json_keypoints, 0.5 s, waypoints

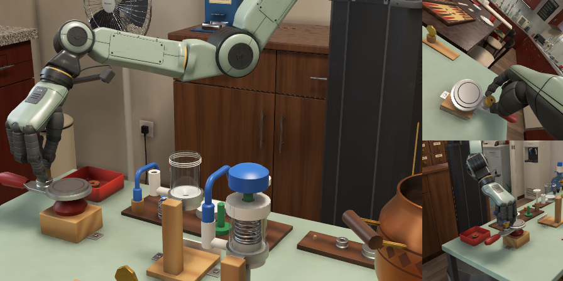R 733 -188 118, 0 1 -100, 97 23 1, 1, tips 5 42 149, 34 71 151, 8 53 85, -14 50 75. Camera 1268 853 563, -65 -69 -33, -73 69 0
{"arm": {"points": [732.5, -188.4, 238.0, 722.9, -190.0, 118.0, 743.2, -185.3, 118.1], "thumb": [5.2, 42.3, 148.5], "index": [33.9, 71.0, 150.9], "middle": [8.1, 53.5, 85.0], "ring": [-13.8, 49.6, 75.1]}}

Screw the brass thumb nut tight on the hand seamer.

{"arm": {"points": [732.1, -188.4, 238.0, 722.9, -190.1, 117.9, 742.4, -185.6, 118.0], "thumb": [23.4, 51.2, 145.0], "index": [23.0, 61.4, 147.0], "middle": [8.1, 53.4, 84.2], "ring": [-13.8, 49.5, 75.2]}}
